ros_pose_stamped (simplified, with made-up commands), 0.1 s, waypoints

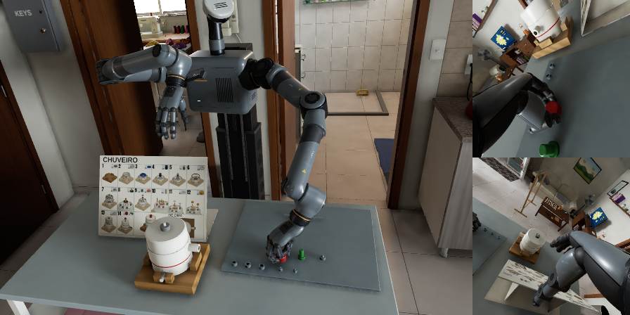R 505 24 1231, 0 0 -100, 100 0 0, 96, tips 17 -13 122, 29 106 123, 6 107 125, -18 107 121. L 631 399 866, 0 0 -100, -69 73 0, 24, tips 15 -26 123, 25 -66 124, 6 -66 125, -13 -40 59. Camera 1485 629 1717, -81 -33 -48, -34 94 -8
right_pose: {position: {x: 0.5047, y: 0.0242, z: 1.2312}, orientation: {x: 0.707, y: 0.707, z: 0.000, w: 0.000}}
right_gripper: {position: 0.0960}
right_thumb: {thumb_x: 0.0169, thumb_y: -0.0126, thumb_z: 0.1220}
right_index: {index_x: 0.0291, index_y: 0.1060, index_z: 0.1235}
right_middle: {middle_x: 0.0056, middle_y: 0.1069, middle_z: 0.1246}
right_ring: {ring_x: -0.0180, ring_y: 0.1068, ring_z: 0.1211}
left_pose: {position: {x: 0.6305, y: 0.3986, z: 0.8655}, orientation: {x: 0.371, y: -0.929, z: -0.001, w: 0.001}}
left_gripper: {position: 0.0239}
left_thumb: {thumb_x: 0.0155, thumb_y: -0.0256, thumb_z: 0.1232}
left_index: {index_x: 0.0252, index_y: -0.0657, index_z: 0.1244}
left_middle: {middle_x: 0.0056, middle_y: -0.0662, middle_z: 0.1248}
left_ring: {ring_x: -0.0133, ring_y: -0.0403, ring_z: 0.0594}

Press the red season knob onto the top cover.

right_pose: {position: {x: 0.5048, y: 0.0241, z: 1.2312}, orientation: {x: 0.704, y: 0.710, z: 0.000, w: 0.000}}
left_pose: {position: {x: 0.6307, y: 0.3989, z: 0.8673}, orientation: {x: 0.371, y: -0.929, z: -0.001, w: 0.001}}
left_gripper: {position: 0.0092}
left_thumb: {thumb_x: 0.0230, thumb_y: -0.0708, thumb_z: 0.1000}
left_index: {index_x: 0.0232, index_y: -0.0407, index_z: 0.1145}
left_middle: {middle_x: 0.0056, middle_y: -0.0415, middle_z: 0.1127}
left_ring: {ring_x: -0.0132, ring_y: -0.0402, ring_z: 0.0588}
